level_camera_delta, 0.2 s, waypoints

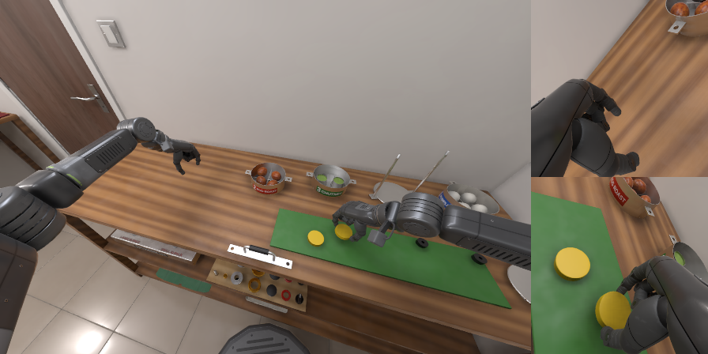R 249 498 294, 0 100 0, -55 0 84, 29, tips 15 15 124, 16 76 125, 6 44 68, -9 40 60, -21 40 55. L -291 443 535, 0 100 0, -57 0 -82, 35, tips 15 -12 124, 15 -81 125, 6 -43 74, -10 -40 66, -21 -39 60. Base. Head -6 39. Camera 541, 0 68 73, 100 -1 0

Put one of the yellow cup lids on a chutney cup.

R504481518500506499485t500507499i500493499m500500498r499500499l500500499 L500500500500500500501t500500500i500500500m500500499r500500500l500500500 B500500500 E500500
